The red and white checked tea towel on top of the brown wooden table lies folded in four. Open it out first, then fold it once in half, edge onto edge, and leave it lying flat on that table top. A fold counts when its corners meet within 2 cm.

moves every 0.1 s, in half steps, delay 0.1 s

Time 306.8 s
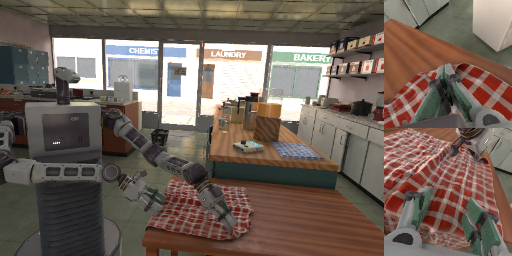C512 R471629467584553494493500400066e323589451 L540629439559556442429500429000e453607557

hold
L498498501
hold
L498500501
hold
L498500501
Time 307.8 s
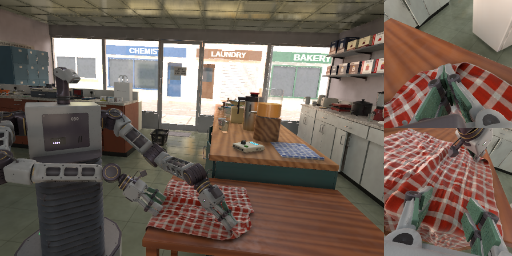C512 R471629467584553494493500400066e323589451 L540630439559556442429500429000e452607557

hold
hold
L498500501
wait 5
L504498493
L510498485
L514500482
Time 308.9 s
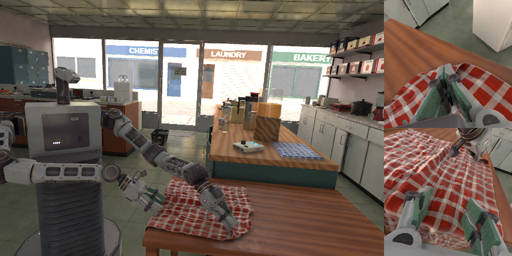C512 R471629467584553494493500400066e323589451 L541630437559556442429500429000e452607556

L514498482
L517498477
L522498472500502500500
L518498475
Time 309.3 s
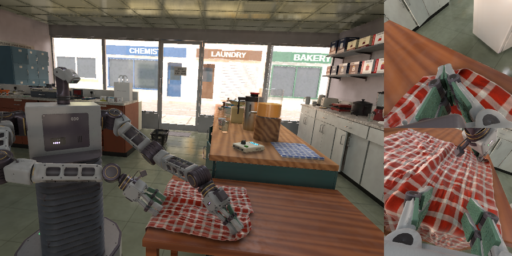C512 R471629467584553494493500400066e323589451 L545630433559556441429500429000e451601549

L510498485
L506498490
L504498493
L500498494
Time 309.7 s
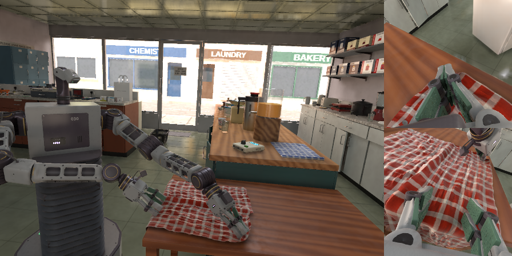C512 R471629467584553494493500400066e323589451 L548630429558556441429500430000e448591539

Le482446461
hold
hold
hold
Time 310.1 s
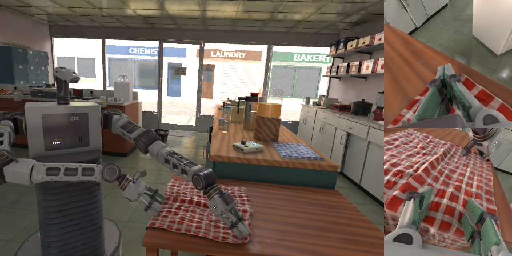C512 R471629467584553494493500400066e323589451 L549630427558556441429500430000e445581532

L494484510500498500540e513530517
L495470512500498500540e519544534
L493460514500498500540
L491458513500500500540
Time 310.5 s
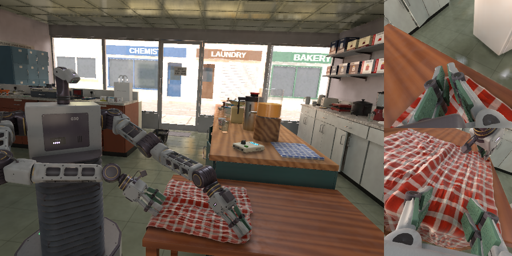C512 R471629467584553494493500400066e323589451 L549627428559556442430500429018e448586537

L492458510500500500540
L493462512500498500540
L488470526501494502539
L486482541502492501500
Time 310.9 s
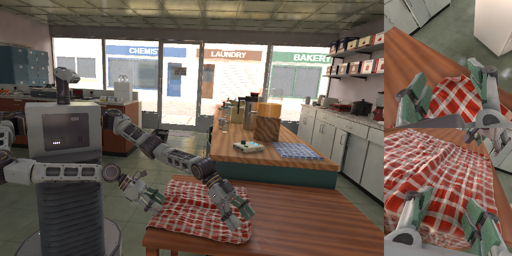C512 R471629466584553494493500400066e323589451 L548619430559557443430500428090e451590542

L486486549503492503500
L484486550503492503500
L482488558503488503500
L478490572503486505500
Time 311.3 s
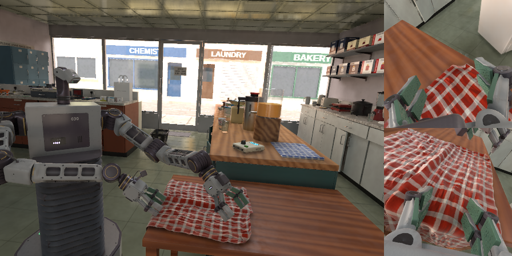C512 R471629467584553494493500400066e323589451 L545616441561559448435500424100e454599552

L477490585503484505500e517528566
L475490593504482507500
L471490603506480507500
L470490605506478509500
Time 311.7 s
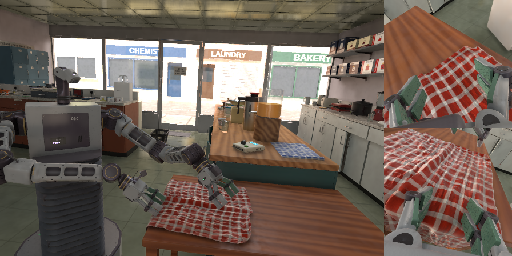C512 R471629467584553494493500400066e323589451 L540615459565563457445499416100e458606568

L473490594506480507500
L485494554
L496496516
L498498501
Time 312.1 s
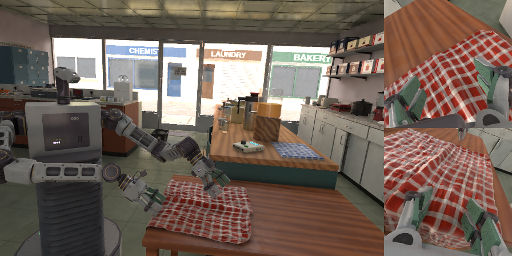C512 R471629467584553494493500400066e323589451 L535613475567566466454500411100e459610581

L498498501501500502500
hold
hold
hold
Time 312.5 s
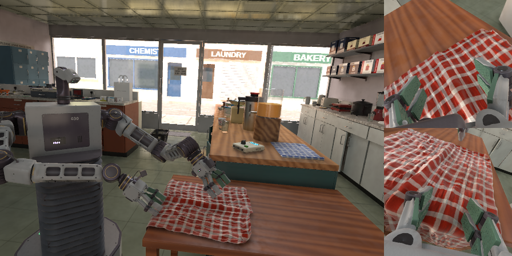C512 R471629467584553494493500400066e323589451 L535614475566567466454500411100e459609581

hold
L498496499
L499496498
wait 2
L495530505496502493500
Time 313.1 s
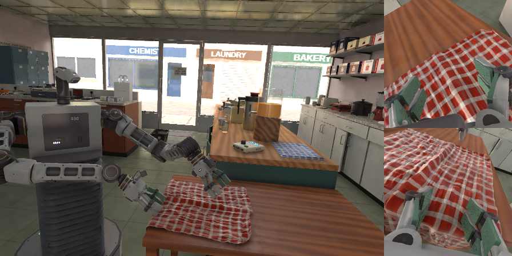C512 R471629467584553494493500400066e323589451 L536614474566567466454500411100e459609580

L496564509492504486500
L496582509493504487500e486534543
L498570507496504491500
L497544503498502494500
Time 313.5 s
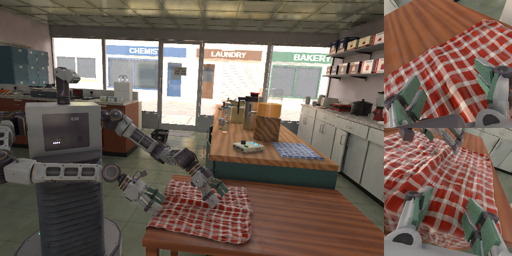C512 R471629467584553494493500400066e323589451 L535627476570560462452500412100e457614587

hold
hold
hold
L498498501
L498500501
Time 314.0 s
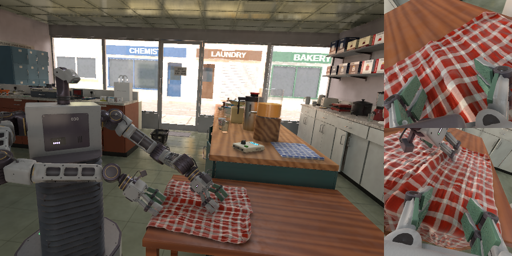C512 R471629467584553494493500400066e323589451 L535631476571559461452500412100e456616589

L498504501
L498506501
L498510501
L498510501500500500500
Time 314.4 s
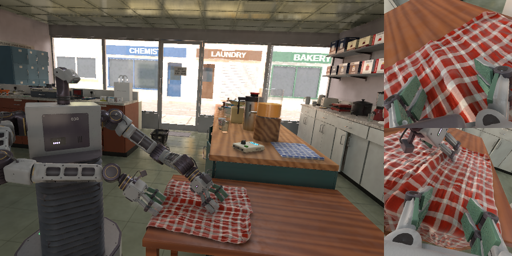C512 R471629467584553494493500400066e323589451 L535631476571559461452500412100e456617589

hold
hold
R473474499505502503504
R451442494511502503500
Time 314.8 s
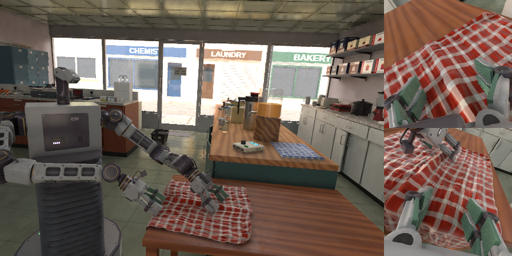C512 R471629467584553494493500400066e323589451 L535631476571558460452499412101e456617590

R450442482521504501500
R456474474531506500500 L499508502
R461492469537506501500 L509508502
R463494468539506500500 L519508501
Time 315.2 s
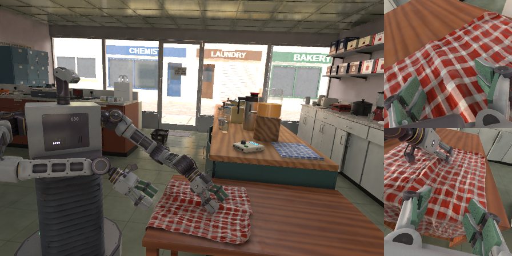C512 R461621463584555499489515402070e314587445 L535631476571558460452499412101e456617590

R464496466539506498500e463508487 L527508499
R465498468537506499500 L529508499
R465498468535506501500 L539508500502498499500
R463500468537506501500 L549508499
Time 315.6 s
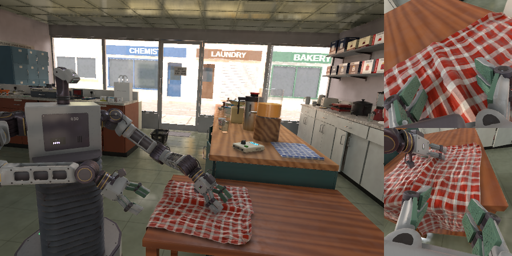C512 R454620456584553511485542410070e305589442 L540631475571559460452499413101e456616587

R467502467537508499500 L555508498504496499497
R472506470537508499500 L555506498
R476510471537506501500 L556506500
R476512473537506501500 L556506500502498499500
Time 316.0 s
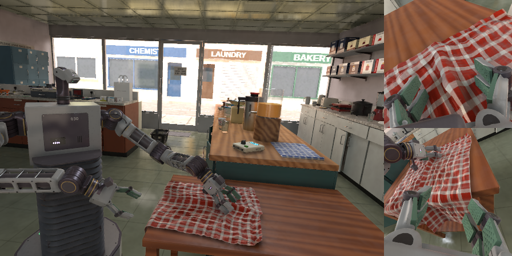C512 R447621449585548520481565426070e297594441 L551632474571559462453500412099e458613581

R477514475537506499500 L554506500502496499500
R479514475537506499500 L553506498
R478512473537508501500 L556506500
R478512473535508501500 L555506498501498498500
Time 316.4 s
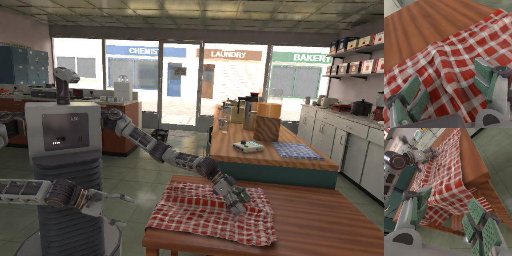C512 R442625443586541529478582448070e293602443 L563632474572559463455499411098e459608573

R478514473535506499500 L554506500501496498500
R478514473537506499500 L551506499
R478514473537506499500 L546506500
R479512476533506500500 L535504501502498499500
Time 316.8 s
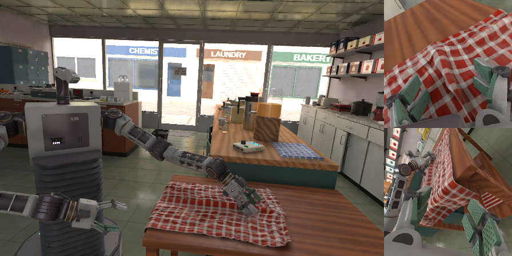C512 R438628437588533535476593473070e290608446 L575632473572559464456500410098e459600562

R488506485523504500500 L519504503
hold
R499496502
L498504507502498499500
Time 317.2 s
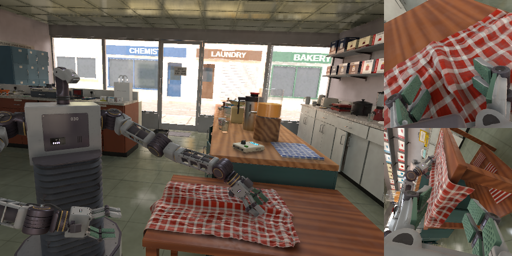C512 R435630433589527538475596490070e290611448 L580632472572559465456500410097e459592555

R498498501
hold
hold
hold
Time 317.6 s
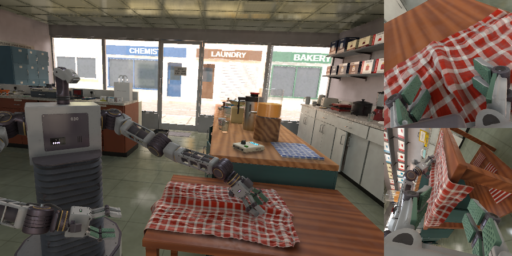C512 R435630434589527537475596490070e289611448 L580632472573559465457500410097e458591554

R501498502
R502500501
hold
R500498500
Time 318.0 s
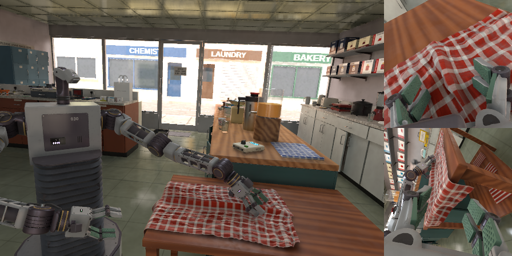C512 R436630434589527537475596490070e290611448 L580632472573559465457500410097e458591554

hold
hold
hold
hold
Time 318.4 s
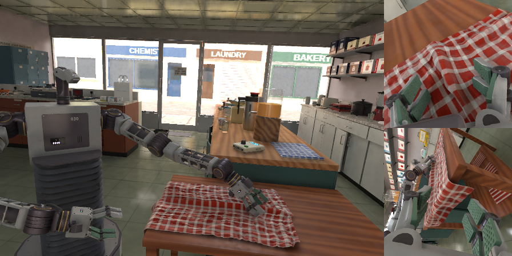C512 R436630434589527537475596490070e290611448 L580632472573559465457500410097e458591554

hold
hold
hold
hold
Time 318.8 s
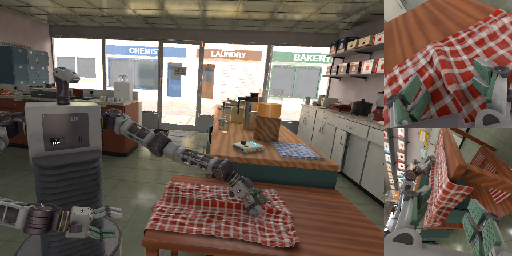C512 R436630434589527537475596490070e290611448 L580632472573559465457500410097e458591554

L504504514
L512504522
L515504527
L516506529
L511506526
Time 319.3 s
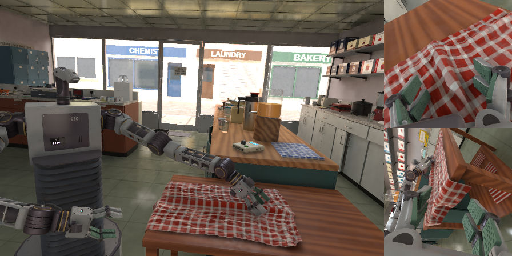C512 R436630434589527537475596490070e290611448 L583632474573559465457500410098e459588553

L506506523e496460478
Le494474485
hold
L492506510504500499500
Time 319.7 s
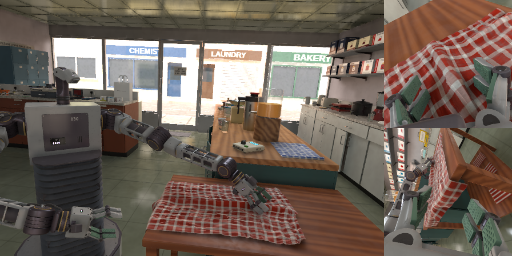C512 R436630434589527537475596490070e290611448 L586632477573559465457499410098e458581549

hold
hold
hold
hold
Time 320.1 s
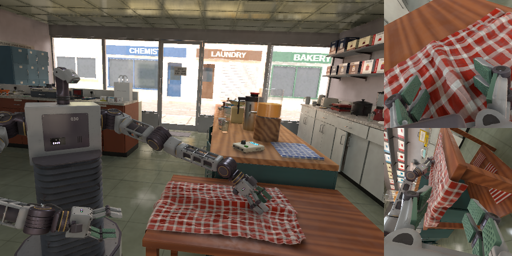C512 R436630434589527537475596490070e290611448 L586632477573559465457500410098e458581549

hold
hold
L492506510
hold
hold
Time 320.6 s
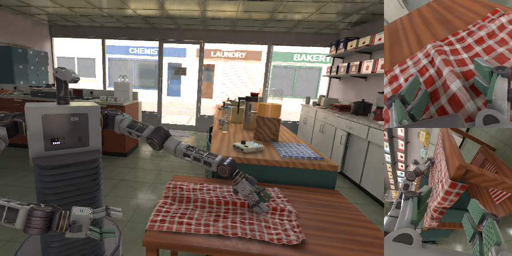C512 R436630434589527537475596490070e290611448 L586632477573559465457500410098e458581549

hold
hold
hold
hold
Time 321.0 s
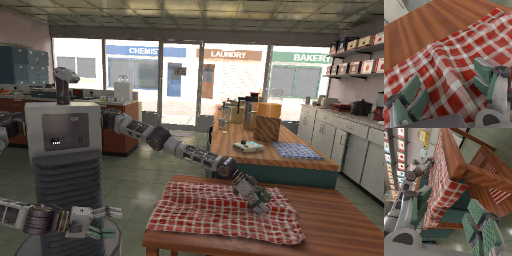C512 R436630434589527537475596490070e290611448 L586632477573559465457500410098e458581549

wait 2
R498496501500500500520 L493496512502500499504e507528519
L488486511e515550540
L486476510e513544542
R499498502 L483470506e509526527
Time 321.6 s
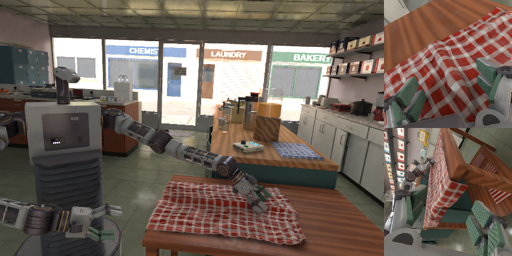C512 R436630434589527538475596490089e290611448 L585631478573559465457500410105e460586554

L485466504e506510515
L484470502
L486472504
L487472505
